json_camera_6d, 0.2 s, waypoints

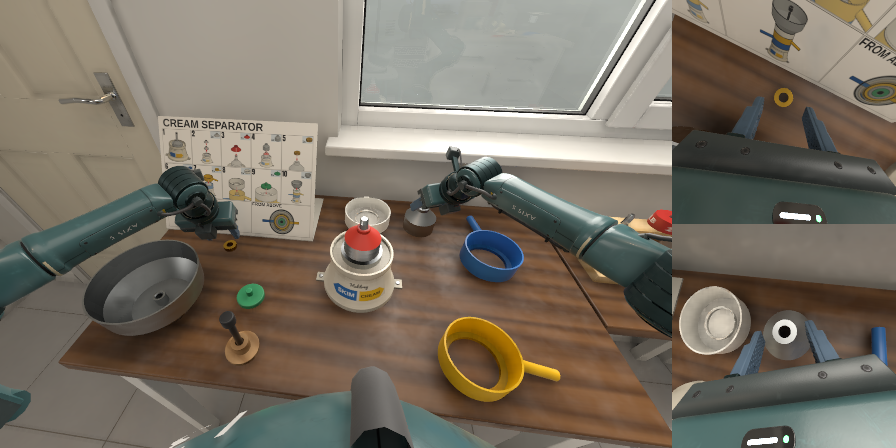R 237 -51 715, -16 18 97, 97 -17 19, 56. L -277 25 664, -5 42 91, 99 -6 9, 54. Base. Camera 532, 0 -74 -67
{"right": {"position": [0.237, -0.051, 0.715], "rotation": [-0.195, -0.970, 0.148, 0.968, -0.166, 0.187], "gripper": 0.056}, "left": {"position": [-0.277, 0.025, 0.664], "rotation": [-0.090, -0.905, 0.416, 0.995, -0.059, 0.086], "gripper": 0.054}, "base": [0.000, 0.000, 0.000]}

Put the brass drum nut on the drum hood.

{"right": {"position": [0.235, -0.050, 0.725], "rotation": [-0.194, -0.970, 0.144, 0.969, -0.166, 0.185], "gripper": 0.056}, "left": {"position": [-0.277, 0.025, 0.664], "rotation": [-0.090, -0.905, 0.416, 0.995, -0.060, 0.086], "gripper": 0.054}, "base": [0.000, 0.000, 0.000]}
